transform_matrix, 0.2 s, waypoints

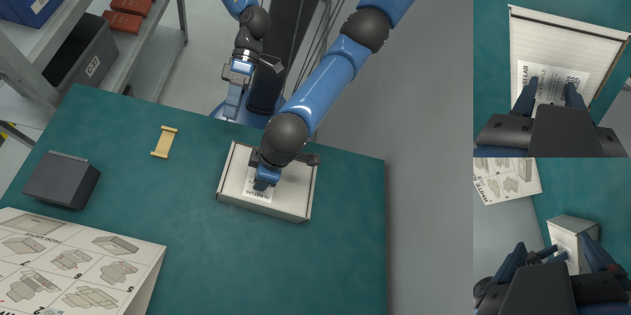R 428 -106 160, 87 -2 -50, -50 1 -87, 94. L 546 9 91, 3 0 -100, -100 3 -3, 49. Base. Camera 765 -68 687, -39 0 -92, -22 97 10
right matrix: -0.027 -0.499 0.866 0.428 -1.000 0.014 -0.023 -0.106 -0.001 -0.867 -0.499 0.160; gripper: 0.094
left matrix: -0.026 -0.999 0.028 0.546 -1.000 0.026 0.001 0.009 -0.002 -0.028 -1.000 0.091; gripper: 0.049
base: 0.000 0.000 0.000

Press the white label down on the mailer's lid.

right matrix: -0.029 -0.499 0.866 0.428 -1.000 0.015 -0.025 -0.106 0.000 -0.866 -0.499 0.161
left matrix: -0.026 -0.999 0.029 0.544 -1.000 0.026 0.003 0.011 -0.004 -0.029 -1.000 0.087; gripper: 0.084
base: -0.001 0.000 0.000
